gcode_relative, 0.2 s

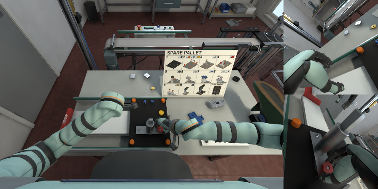R 295 -94 88, -1 7 -100, 74 67 4, 27, tips 12 17 105, 20 56 105, 6 56 106. L 371 120 190, 0 0 -100, -94 -35 0, 52, tips 12 -7 104, 17 -72 105, 3 -72 105. Base. Head 0 54. Camera 76 0 718, 57 0 -82, 0 -100 0

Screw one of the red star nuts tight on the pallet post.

T1 G91 G1 X0.4 Y-1.1 Z0.0 A-0.2 B1.7 C-23.3 S9.6
T1 M100 (thumb) 1.2 8.5 -2.6
T1 M100 (index) -0.5 -4.1 -1.0
T1 M100 (middle) -0.8 -4.6 -2.0
T2 G91 G1 X-0.3 Y-0.2 Z0.1 A0.0 B0.0 C0.0 S51.6
